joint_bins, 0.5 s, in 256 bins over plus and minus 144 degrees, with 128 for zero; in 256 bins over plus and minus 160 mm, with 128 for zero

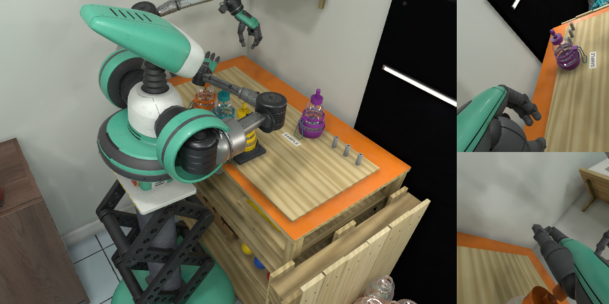R joints 91 -6 -94 97 23 -55 76, 383 316 1040, 30 38 -87, 56 67 49, 30, tips 55 104 75, 27 143 97, 4 153 102, -17 145 98, -40 123 86. L joints 121 54 -108 70 125 -68 -39, 591 297 1138, 1 0 -100, -64 77 0, 24, tips 15 -27 124, 24 -67 126, 6 -66 125, -10 -40 66, -22 -39 60. Torso joints 281. Base. Camera -330 -858 1848, 44 61 -66, 82 -57 2

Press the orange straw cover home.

127 128 128 128 127 128 128 79 128 128 128 128 128 128 128 128 128 128 128 128 128 128 128 128 128 128 128 128 128 128 64 128 128 128 128 128 128 128 128 128 128 128 128 128 128 128 128 128 128 128
